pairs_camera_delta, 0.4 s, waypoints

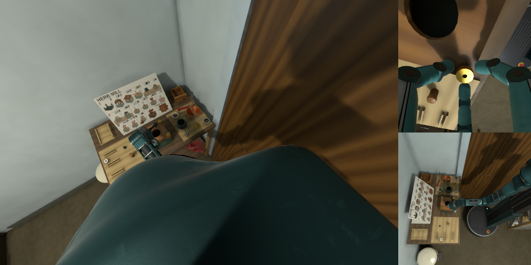R -309 71 850, 0 44 90, 40 82 -41, 34, tips 0 -26 152, 22 13 152, -22 13 152. Base. Camera 1702, 0 -45 -89

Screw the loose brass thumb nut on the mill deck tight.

position x=+0 y=+0 z=+0 rotation rx=+0.0 ry=-1.8 rz=-3.6 grip=-2 thumb thumb_x=+0 thumb_y=+2 thumb_z=+0 index index_x=-2 index_y=-1 index_z=+0 middle middle_x=+2 middle_y=-1 middle_z=+0 | base forward=+0 left=+0 turn_left=+0.0
